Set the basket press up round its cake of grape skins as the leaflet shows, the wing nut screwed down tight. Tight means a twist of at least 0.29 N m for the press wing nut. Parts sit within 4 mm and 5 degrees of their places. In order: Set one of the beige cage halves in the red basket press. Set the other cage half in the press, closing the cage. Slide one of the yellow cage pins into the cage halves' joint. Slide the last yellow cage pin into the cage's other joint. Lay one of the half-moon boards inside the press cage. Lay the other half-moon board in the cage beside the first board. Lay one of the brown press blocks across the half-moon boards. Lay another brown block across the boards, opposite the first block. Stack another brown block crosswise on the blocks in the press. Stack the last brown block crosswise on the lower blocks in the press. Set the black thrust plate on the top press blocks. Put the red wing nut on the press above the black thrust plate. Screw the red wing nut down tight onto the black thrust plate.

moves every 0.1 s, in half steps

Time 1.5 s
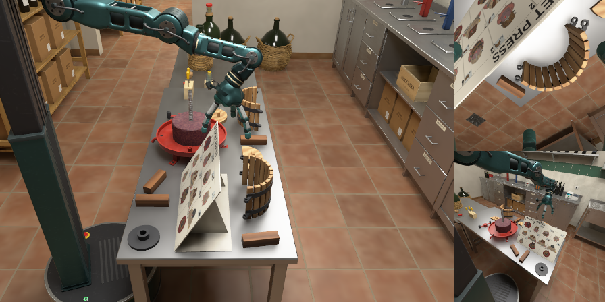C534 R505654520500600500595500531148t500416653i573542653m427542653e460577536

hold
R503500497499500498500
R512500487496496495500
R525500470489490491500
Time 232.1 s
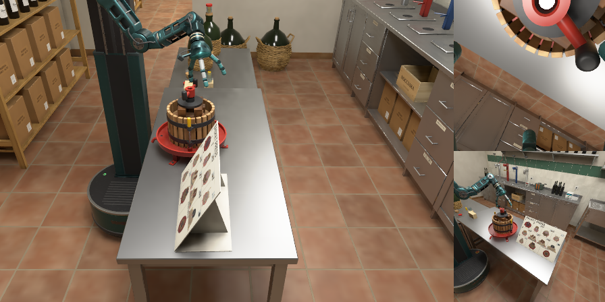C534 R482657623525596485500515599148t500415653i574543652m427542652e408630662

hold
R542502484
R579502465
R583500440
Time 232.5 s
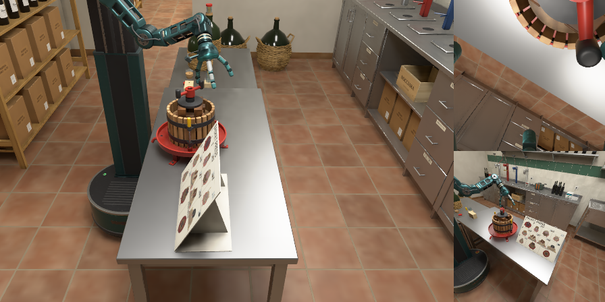C534 R492657618525596486500515599148t500415653i575543652m427542652e415625660

R563502420
R532500406i497498501
R499500399
R468500406i497498501
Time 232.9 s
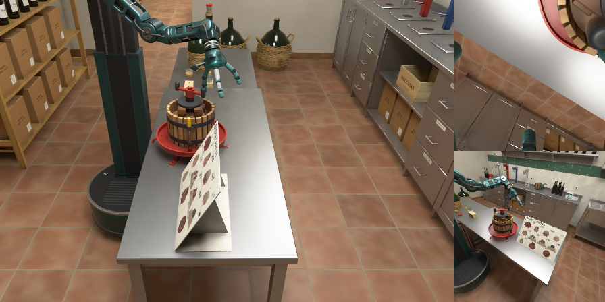C534 R497658598525596486500514599148t500415653i573542652m427542652e423615650

R443498417i498499501
R420500440
R407502467
R401502502
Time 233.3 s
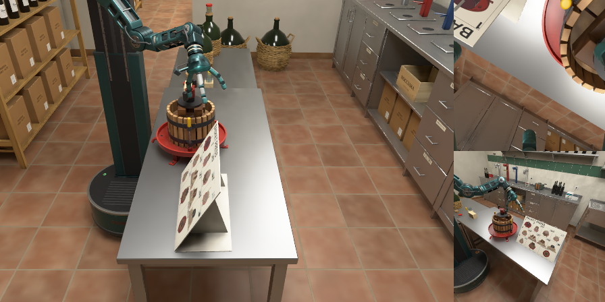C534 R480658588526596485500515599148t500415653i571541653m427542652e412622644

R403502529i501501500
R420502557i502501499
R441502578i503502499
R469502586
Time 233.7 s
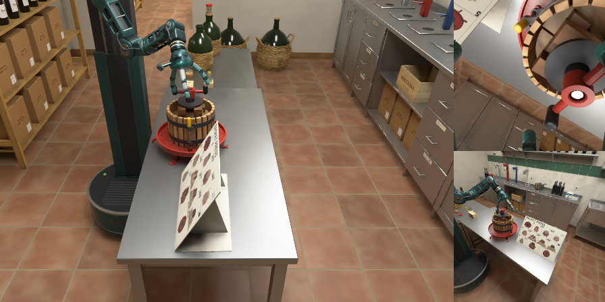C534 R464658601526595485500515599148t500416653i572541653m427542652e398634653

R495502582i503502499
R513502569
R520502549
R514502528
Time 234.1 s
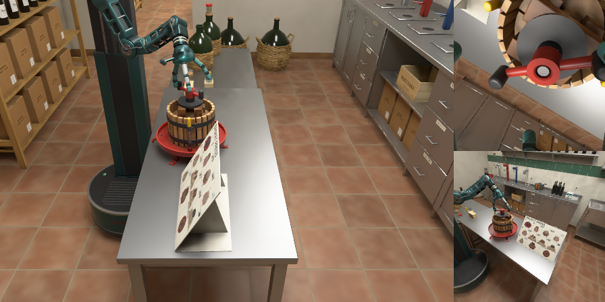C534 R466658614525596485500516599148t500416653i573542653m427542652e396637659

hold
hold
hold
R508500509
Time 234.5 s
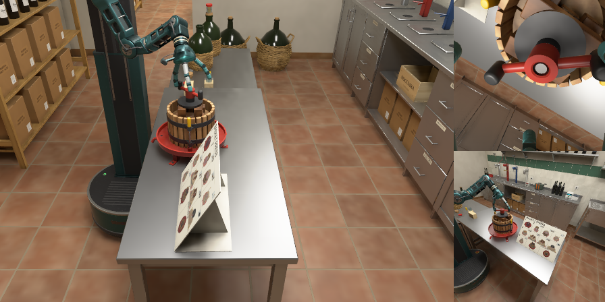C534 R466658614525596485500515599148t500416653i574542653m427542652e397636660

R512500514
R511500512
hold
Ri499499500
hold
Ri498499500
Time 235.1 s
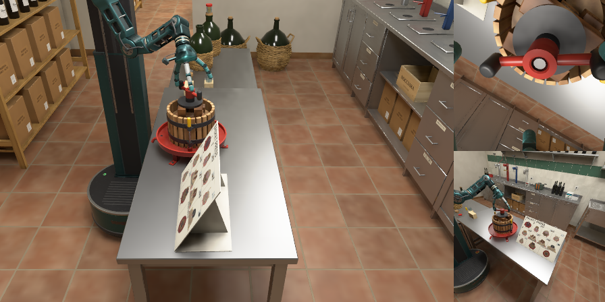C534 R468659615525596485499515599148t500416653i574543652m427542652e398636660

R507498508
R509498511
Ri498499501
R507498508
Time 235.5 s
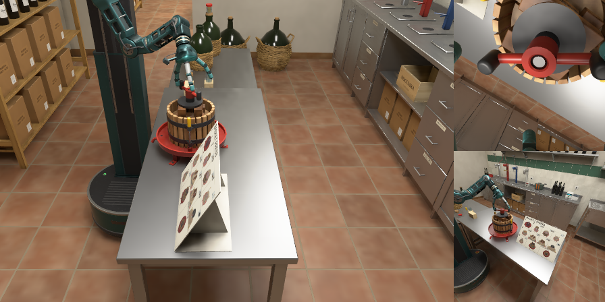C534 R468659616525596485499516599148t500416653i574543652m427542652e398636661

hold
Ri497498501
hold
R500498497i497498502
R495494488
R491484484i496498502
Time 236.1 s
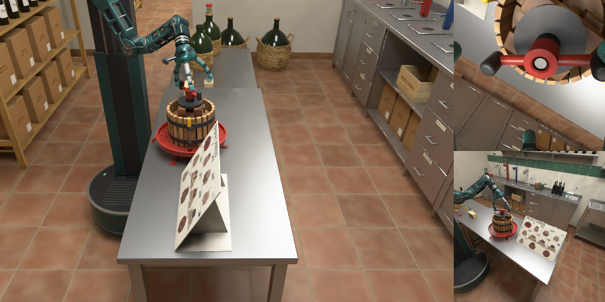C534 R468658615525596485499515599148t500416653i572542653m427542652e398636660

R490474485
R492458488i501500500
R496444493i502501499
R499436498
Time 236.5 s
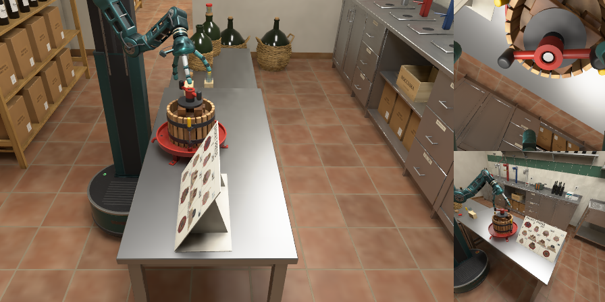C534 R466648613526596485500515599148t500416653i572542653m427542652e401634658

R498434501
R500432500
R502430499
R500430500
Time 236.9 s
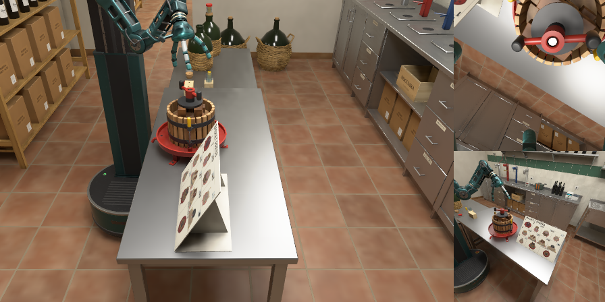C534 R466633613526596485500515599148t500416653i573542652m427542652e408629655

R500436500
R500460500
R500486500
hold
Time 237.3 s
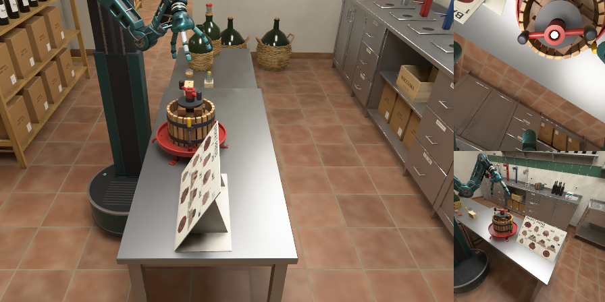C534 R466626613525596485500515599148t500416653i573542652m427542652e413625653

hold
hold
hold
hold
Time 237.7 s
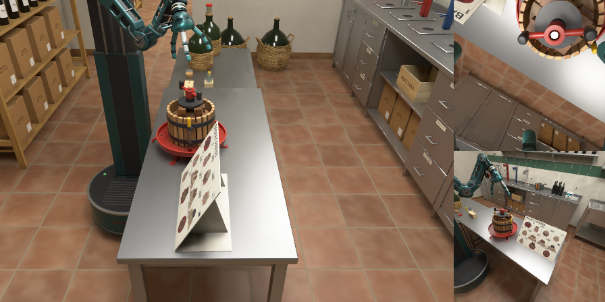C534 R466626613525596485500515599148t500416653i573542652m427542652e413625653

hold
hold
hold
hold
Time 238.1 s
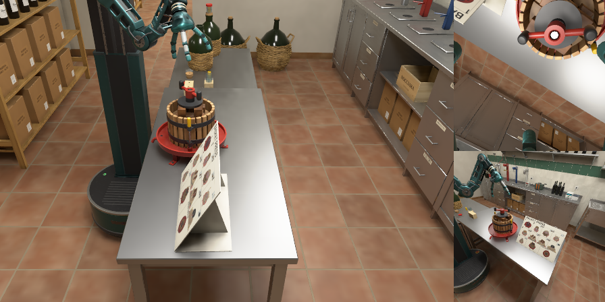C534 R466626613525596485500515599148t500416653i573542652m427542652e413625653

done
